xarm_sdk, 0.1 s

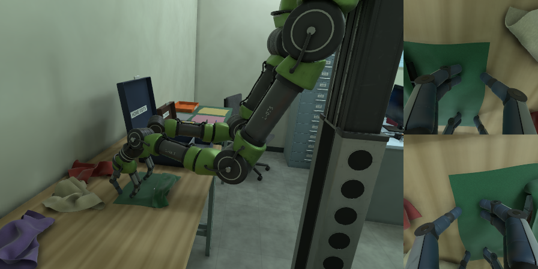R 632 -78 839, 0 4 -100, -100 0 0, 32, tips 0 -25 145, 12 24 146, -12 24 147. L 627 64 840, 0 -3 -100, 100 0 0, 33, tips 0 26 145, 12 -24 147, -12 -24 146. Base. Camera 219 847 1356, 15 -94 -31, -98 -18 5
right.set_servo_cartesian([631.7, -77.6, 838.5, 179.9, 2.2, -89.7])
right.set_gripper_position(216)
right.move_thumb(0.0, -25.1, 145.3)
right.move_index(11.5, 23.8, 146.1)
right.move_middle(-11.5, 24.3, 146.5)
left.set_servo_cartesian([627.3, 64.3, 839.8, 179.9, 2.0, 90.1])
left.set_gripper_position(221)
left.move_thumb(0.0, 25.6, 145.3)
left.move_index(11.5, -24.4, 146.7)
left.move_middle(-11.5, -24.0, 146.4)
base.move(0.0, 0.0, 0.0)

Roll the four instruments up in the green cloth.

right.set_servo_cartesian([631.7, -77.5, 834.7, 179.9, 2.2, -89.7])
right.set_gripper_position(219)
right.move_thumb(0.0, -25.7, 145.0)
right.move_index(11.5, 24.2, 146.2)
right.move_middle(-11.5, 24.3, 146.2)
left.set_servo_cartesian([627.2, 64.4, 836.0, 179.9, 1.8, 90.1])
left.set_gripper_position(223)
left.move_thumb(0.0, 25.8, 145.1)
left.move_index(11.5, -24.8, 146.8)
left.move_middle(-11.5, -24.4, 146.5)
base.move(-0.1, -0.1, 0.0)
